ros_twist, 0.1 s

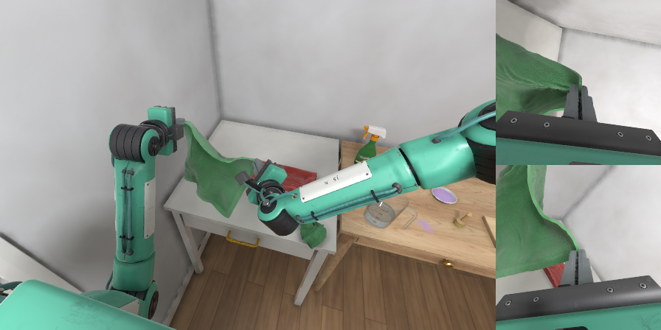R 607 130 1120, 87 44 -21, 40 -42 82, 2. L 613 359 1215, 92 10 -38, 38 4 92, 3. Base. Head 16 44. Camera 135 24 1586, 69 20 -70, 28 -96 0

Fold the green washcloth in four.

right_twist: {linear: {x: -0.040, y: 0.024, z: -0.024}, angular: {x: -0.46, y: 0.02, z: 0.12}}
right_gripper: {position: 0.000}
left_twist: {linear: {x: -0.046, y: 0.069, z: -0.110}, angular: {x: 0.00, y: 0.10, z: -0.20}}
left_gripper: {position: 0.001}
cmd_vel: {linear: {x: 0.000, y: 0.000}, angular: {z: 0.00}}
head: {pan: 0.00, tilt: 0.00}
